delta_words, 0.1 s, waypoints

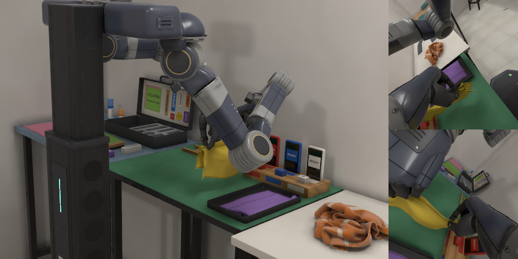R 163 455 1681, -8 99 10, -66 -13 74, 0, tips 16 39 123, 16 53 124, 7 45 63, -10 43 56, -22 42 51. L 53 457 1577, -10 99 12, -67 -15 73, 0, tips 16 -39 123, 17 -54 124, 6 -45 63, -10 -43 56, -22 -42 51. Base. Camera 628, 1 25 97, 100 -2 0

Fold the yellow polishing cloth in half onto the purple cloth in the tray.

R right 30 down 1 near 32 tipaway 3 tipleft 4t501510496i502489496m500500500r500500500l501499501 L right 30 down 2 near 32 tipaway 4 tipleft 3t501489496i501509497m500500500r501501500l500500500 B500500500
